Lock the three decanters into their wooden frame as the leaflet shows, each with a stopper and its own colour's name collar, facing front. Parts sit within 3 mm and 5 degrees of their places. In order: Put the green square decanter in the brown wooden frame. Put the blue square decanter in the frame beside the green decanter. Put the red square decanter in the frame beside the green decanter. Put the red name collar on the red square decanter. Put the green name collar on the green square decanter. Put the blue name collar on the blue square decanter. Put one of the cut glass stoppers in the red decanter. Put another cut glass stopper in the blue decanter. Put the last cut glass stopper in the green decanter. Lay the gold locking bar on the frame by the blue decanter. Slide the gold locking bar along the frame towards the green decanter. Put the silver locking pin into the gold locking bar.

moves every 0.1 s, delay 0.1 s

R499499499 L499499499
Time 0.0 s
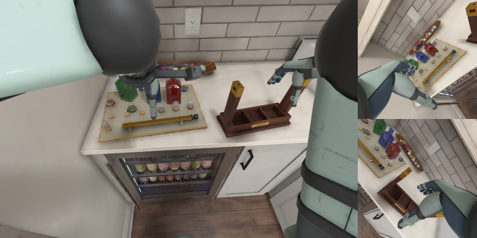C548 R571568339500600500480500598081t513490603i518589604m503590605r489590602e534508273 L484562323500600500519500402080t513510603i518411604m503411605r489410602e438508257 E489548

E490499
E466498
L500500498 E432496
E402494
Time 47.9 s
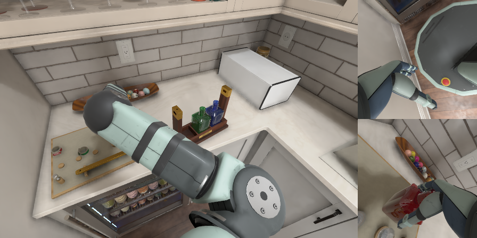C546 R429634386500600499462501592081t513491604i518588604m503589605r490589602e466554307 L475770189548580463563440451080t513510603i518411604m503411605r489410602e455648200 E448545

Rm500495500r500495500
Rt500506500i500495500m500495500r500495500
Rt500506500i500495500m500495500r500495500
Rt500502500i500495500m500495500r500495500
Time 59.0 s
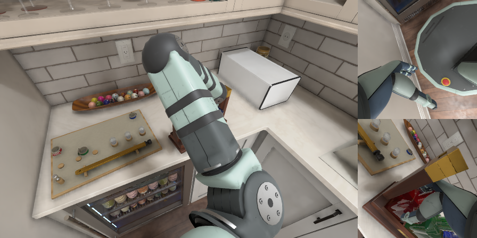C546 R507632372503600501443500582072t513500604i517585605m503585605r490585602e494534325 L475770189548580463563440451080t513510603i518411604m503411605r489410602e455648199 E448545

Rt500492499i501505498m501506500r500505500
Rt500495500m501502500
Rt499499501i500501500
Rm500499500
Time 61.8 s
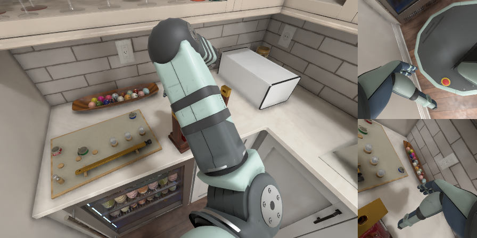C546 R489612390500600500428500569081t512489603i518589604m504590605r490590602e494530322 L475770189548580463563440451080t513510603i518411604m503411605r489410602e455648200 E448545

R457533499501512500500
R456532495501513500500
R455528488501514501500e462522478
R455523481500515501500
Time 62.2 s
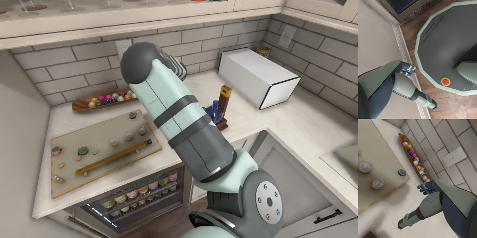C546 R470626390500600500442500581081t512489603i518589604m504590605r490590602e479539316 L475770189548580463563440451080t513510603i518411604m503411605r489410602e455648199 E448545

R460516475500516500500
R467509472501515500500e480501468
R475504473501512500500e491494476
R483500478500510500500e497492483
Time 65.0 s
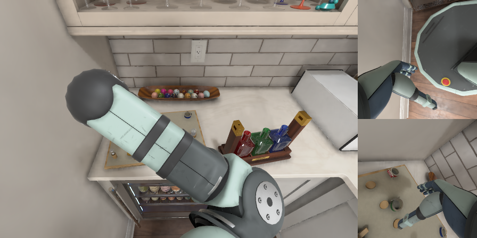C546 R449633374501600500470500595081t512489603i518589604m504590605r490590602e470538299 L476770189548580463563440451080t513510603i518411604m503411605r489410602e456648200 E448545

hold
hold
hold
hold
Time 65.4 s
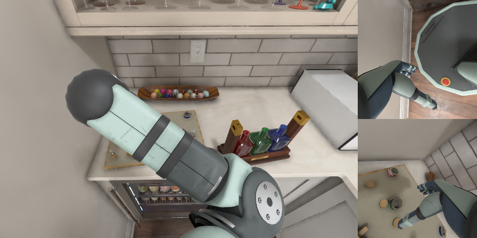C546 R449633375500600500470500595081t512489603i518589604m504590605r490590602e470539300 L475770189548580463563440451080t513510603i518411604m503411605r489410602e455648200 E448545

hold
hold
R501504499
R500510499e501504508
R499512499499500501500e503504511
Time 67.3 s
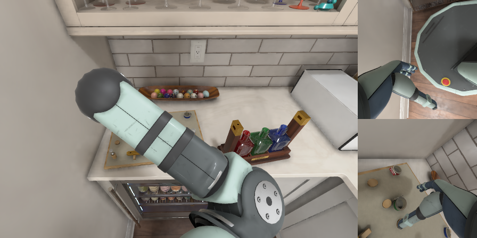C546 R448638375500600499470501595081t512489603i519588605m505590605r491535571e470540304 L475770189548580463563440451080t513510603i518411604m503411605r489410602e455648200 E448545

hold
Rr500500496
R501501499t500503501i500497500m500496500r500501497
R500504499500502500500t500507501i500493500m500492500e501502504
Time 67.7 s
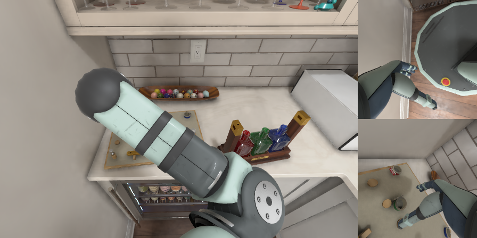C546 R448638375500600499470501595081t512489603i520587605m505589605r491533557e470540304 L475770189548580463563440451080t513510603i518411604m503411605r489410602e455648200 E448545

R500510500500505500500t500510501i500491500m500490500e501505508
R500516501500508500500t500511500i500492499m500489500e498511509
R500520501500510500500t500505500i500498499m500495500
R500520500500510500500t500504500i500497500m500495500
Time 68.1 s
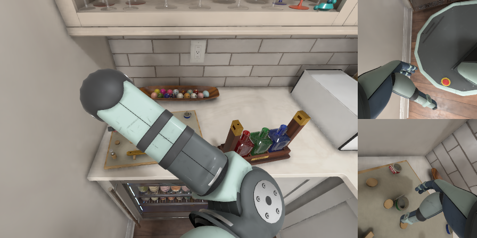C546 R448644375500600499478501598063t513501604i519576605m505577605r491534556e470544307 L475770190548580463563440451080t513510603i518411604m503411605r489410602e455648200 E448545

R500518500500508500500t500504500m500498500
R501516500t500510500i500495500m500496500r500500498
R501514499500502500500t500501500i501500500m500499500r500500499
R501511499t500499500i501500500r500499500
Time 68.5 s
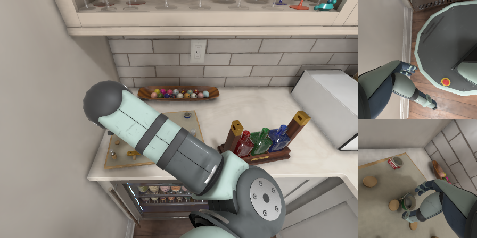C546 R448652375500600499488501599053t513508605i519573605m505573605r491534555e468550308 L475770189548580463563440451080t513510603i518411604m503411605r489410602e456648200 E448545

R501507499i500501500r500500501
hold
hold
Rt500502500i500498500m500498500
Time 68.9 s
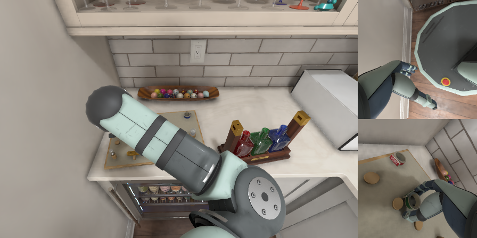C546 R448654375500600499488501599055t512505605i520574605m505573605r491534556e468552309 L475770189548580463563440451080t513510603i518411604m503411605r489410602e456648200 E448545

Rt500505500i500495500m500495500
Ri500495500
Rt500505500i500495500m500495500
Rt500504500i500495500m500495500
Rt500504500i500495500m500495500
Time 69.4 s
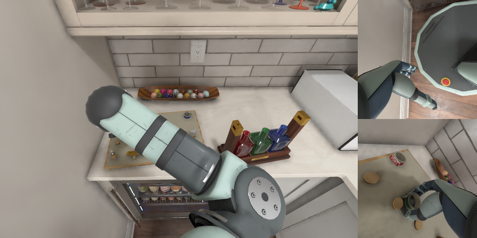C546 R448654375500600499488501599044t513511605i520568605m505568605r491534556e468552309 L475770189548580463563440451080t513510603i518411604m503411605r489410602e456648200 E448545

Rt500504500i500495500m500495500
Rt500504500i500495500m500495500
Rt500504500i500495500m500495500
Rt500499500i500495500m500495500
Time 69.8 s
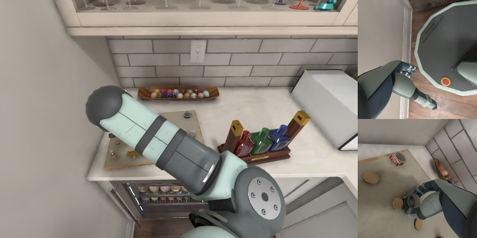C546 R448654375500600499488501599035t513515605i520562605m505562605r491534556e468552309 L475770189548580463563440451080t513510603i518411604m503411605r489410602e456648200 E448545

Rt500506499i500498499m500498499
Rt501514498i499496499m500497499r500500497
Rt502520496i499494499m500495498
Rt501517496i499493499m500493498
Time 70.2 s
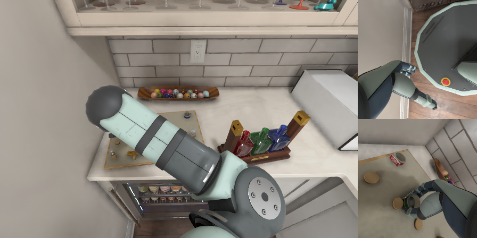C546 R448654375500600499488501599032t513516605i520561605m505561605r491534554e468552309 L475770189548580463563440451080t513510603i518411604m503411605r489410602e456648200 E448545

Rt501517496i499490498m500490497r500500498
Rr500500498
Rr500500498
hold
R501494499m500491497r500500498
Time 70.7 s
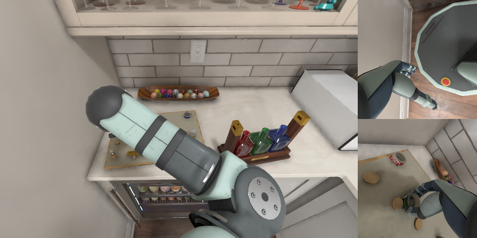C546 R448654375500600499488501599031t513517604i520561605m505561605r491534551e468552309 L475770189548580463563440451080t513510603i518411604m503411605r489410602e456648200 E448545

R502488500
R507484501500498500500
R514483503500496500500r500501498
R524483506501493500500
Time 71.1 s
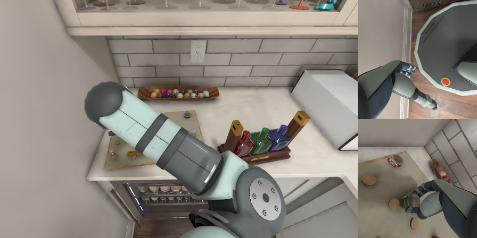C546 R450649376500600499486501599031t513517604i520561605m505561605r491534549e470547308 L475770189548580463563440451080t513510603i518411604m503411605r489410602e456648200 E448545

R532484510501490500500
R540487514500487500500
R546490518500484500500r500501499
R548494521500483500500
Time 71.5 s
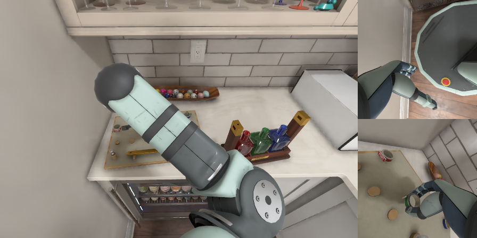C546 R464643381500600500470500595031t513517604i520561605m505561605r491535547e479540317 L475770190548580463563440451080t513510603i518411604m503411605r489410602e456648200 E448545

R548499522500483500500
R548504519500483500500
R547509515500485499500
R542511509500488499500
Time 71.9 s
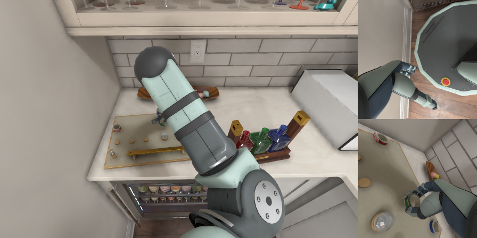C546 R485644390500600500447500585031t513517604i520561605m505561605r491536547e495542331 L475770189548580463563440451080t513510603i518411604m503411605r489410602e455648199 E448545

R536512505500490500500
R527511502500493500500
R520510501500495500500
R512509500500497500500
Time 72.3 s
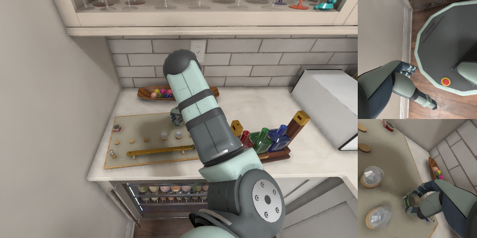C546 R498649392500600500437500577031t513517604i520561605m505561605r491536547e504548339 L475770189548580463563440451080t513510603i518411604m503411605r489410602e455648199 E448545

R507510499
R502510499501499500500
R500508499
R500504499
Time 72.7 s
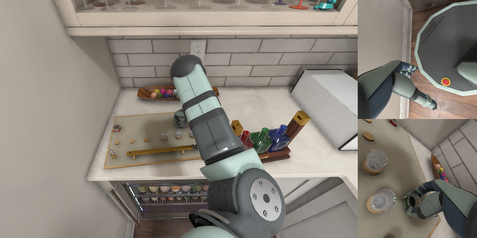C546 R501654393500600500434500575031t513517604i520561605m505560605r491536547e506552341 L475770189548580463563440451080t513510603i518411604m503411605r489410602e455648199 E448545

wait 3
Rt500509498i499495499m500496499
Rt500501500i500500501m500500501
Rt500499500i500501500m500501500
hold
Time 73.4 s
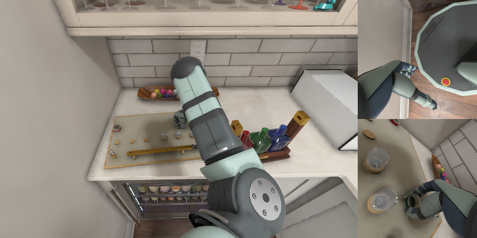C546 R501654393500600500434500575033t513515604i520561606m505561605r491536547e506552341 L475770190548580463563440451080t513510603i518411604m503411605r489410602e455648200 E448545

Ri500501500m500501500
Rt500499500i500502500m500501500
Rt500495500i500506500m500506500
Rt500491500i500511500m500509500r500499504
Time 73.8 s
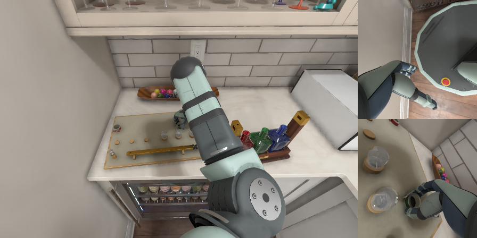C546 R501654393500600500434500575037t513513604i520563605m505564605r491536547e506552341 L475770189548580463563440451080t513510603i518411604m503411605r489410602e455648200 E448545

Rt500490500i500513500m500508500
Rt500491500i499511499r500499504
Rt500497500r500499505
R500500498t500502500i500501500
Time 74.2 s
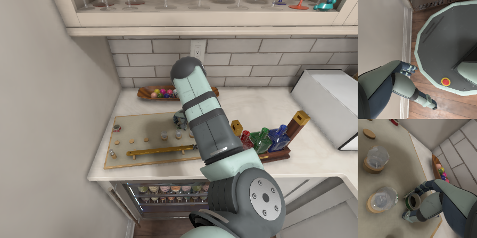C546 R501655393500600500434500575057t512504604i519576605m505570605r491534552e506552341 L475770189548580463563440451080t513510603i518411604m503411605r489410602e455648200 E448545

Rt500506500i500497500m500499500
Rt501511500i500493501m500497500
Rt501516499i500492500m500494499r500500498
Ri500493500
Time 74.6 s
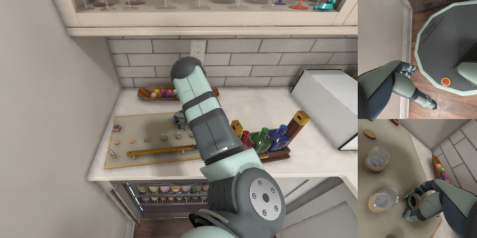C546 R501655393500600500434500576045t513511604i519571605m505568605r491534554e506552341 L475770190548580463563440451080t513510603i518411604m503411605r489410602e455648200 E448545

Rt500506500i500496500m500499500r500500498
R500497499t500499500i500499500m500502500
R500492499t500494501i500502501m500504501r500500501
R500484499t500490500i500505500m500506501r500500503
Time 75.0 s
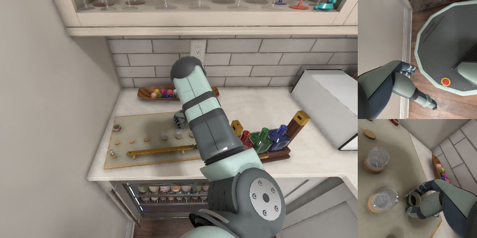C546 R501653393500600500434500576040t513515604i519568605m505568605r491534552e506551341 L475770189548580463563440451080t513510603i518411604m503411605r489410602e455648199 E448545

R500475498t500490500i500505500m500506501
R501473500500499500500r500500502
R503478504500498500500
R506486511500495500500
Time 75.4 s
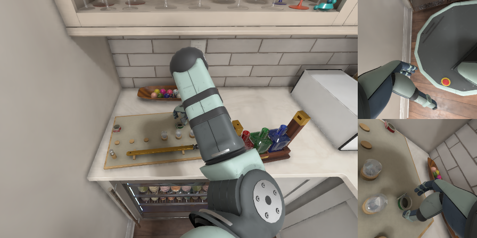C546 R502644394500600500433500575055t513506604i520573605m505573606r491534555e507545338 L475770190548580463563440451080t513510603i518411604m503411605r489410602e455648200 E448545

R510491519500491500500
R514493525499489500500
R515492528499489501500
R514492526500489501500
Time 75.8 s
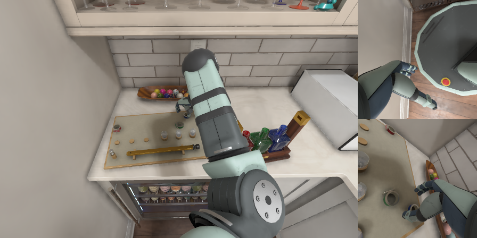C546 R507640404500600499423500564055t513506604i520573605m505574606r491534555e517550343 L475770189548580463563440451080t513510603i518411604m503411605r489410602e455648199 E448545

R512494521500491501500
R508495515500494500500
R505497509500496500500
R503498504
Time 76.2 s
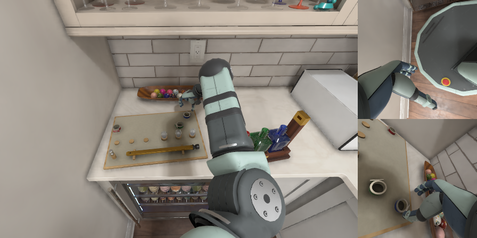C546 R510639411500600498416501555055t513506604i520573605m505574606r491534555e526557346 L475770189548580463563440451080t513510603i518411604m503411605r489410602e455648199 E448545

R502499500500499500500
hold
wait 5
R499498498
hold
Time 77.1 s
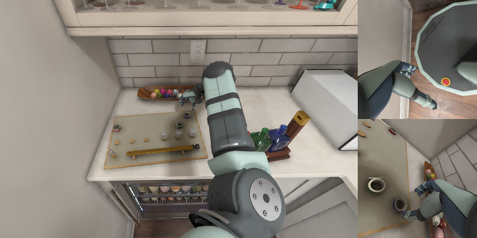C546 R511639412500600498416501554055t513506604i520573605m505574606r491534555e527557346 L475770189548580463563440451080t513510603i518411604m503411605r489410602e455648199 E448545

hold
hold
R500504497
R500511497
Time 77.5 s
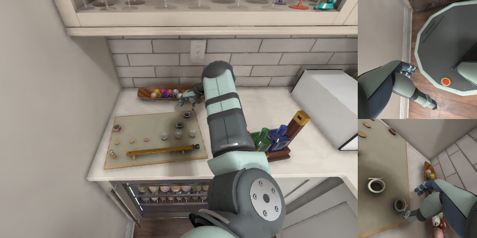C546 R511640412500600498416501554055t513506604i520573605m505574606r491534555e526558346 L475770189548580463563440451080t513510603i518411604m503411605r489410602e455648199 E448545

R500519497500499500500
R500523497
R500522498501499501500
R500518498
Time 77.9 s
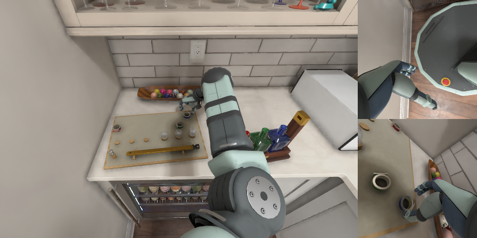C546 R510649411499600498415500553055t513506604i520573605m505574606r491534555e527564347 L475770189548580463563440451080t513510603i518411604m503411605r489410602e455648199 E448545

R500512498
R500509497
hold
hold
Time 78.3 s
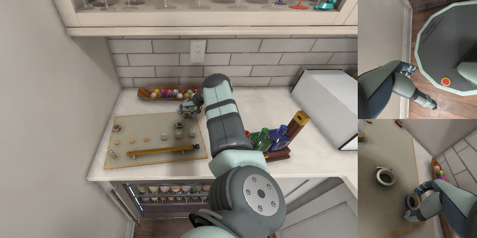C546 R510654411499600499415500553055t513506604i520573605m505574606r491534555e528568348 L475770189548580463563440451080t513510603i518411604m503411605r489410602e455648199 E448545

R501499499
Rt500505500i500497500m500496500
Rt500506500i500496500m500495500
Rt500506500i500496500m500495500
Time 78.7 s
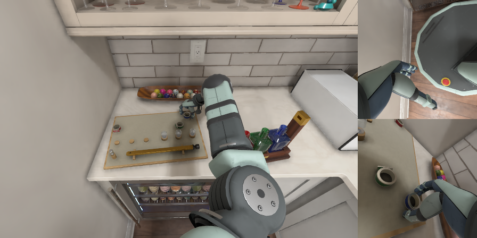C546 R510654411499600499415500553049t513509604i519571605m505571606r491534555e528568348 L475770189548580463563440451080t513510603i518411604m503411605r489410602e455648199 E448545

Rt500505500i500495500m500495500
Rt500504500i500495500m500495500
Rt500504500i500495500m500494500
Rt500504500i500495500m500494500
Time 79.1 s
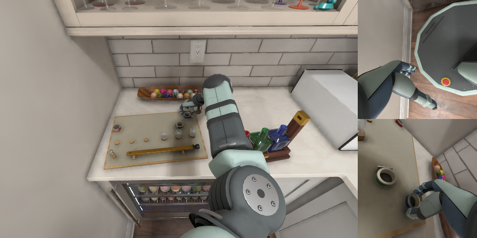C546 R510654411499600499415500553038t513514604i519565605m505564606r491534555e528568348 L475770189548580463563440451080t513510603i518411604m503411605r489410602e455648199 E448545

Rt499504500i500495500m500494500
Rt499499500i500495500m500499500
Rt499500500i500499500m500498499
Rt501507499i500498499m500496498r500500499
